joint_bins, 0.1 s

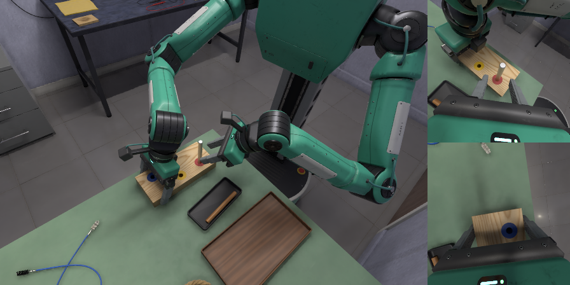R joints 61 14 -63 77 -138 91 61, 719 -58 18, 31 -5 -95, -16 -99 -1, 100. L joints 37 24 -40 113 -123 77 -12, 566 9 89, 27 -65 -71, -93 -38 0, 48. Torso joints 585. Camera 890 259 617, -52 -38 -76, -65 76 7

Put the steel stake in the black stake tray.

128 128 128 128 128 128 128 208 127 127 127 126 127 126 127 112 128
